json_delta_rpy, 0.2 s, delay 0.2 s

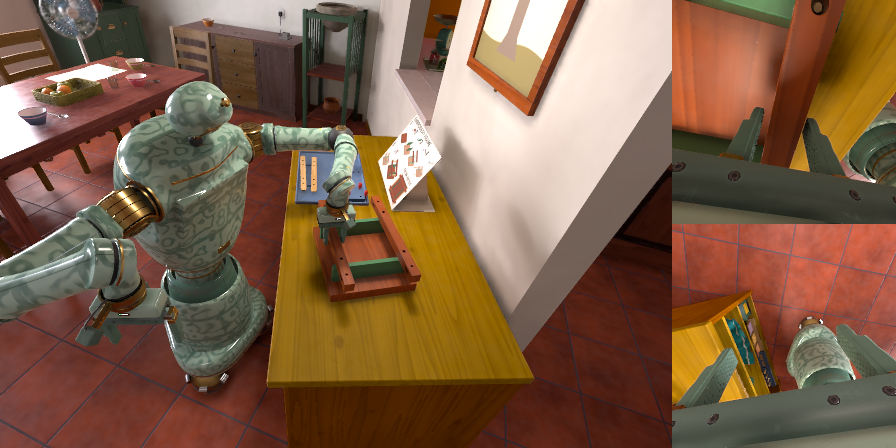R 387 -425 230, 0 0 -100, -86 -51 0, 110. L 517 133 112, 0 0 -100, -76 -64 0, 44. Base. Camera 855 -600 851, -32 70 -64, 88 46 6

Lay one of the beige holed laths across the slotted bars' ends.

{"left": {"position": {"x": -0.4, "y": 0.6, "z": 21.3}}}
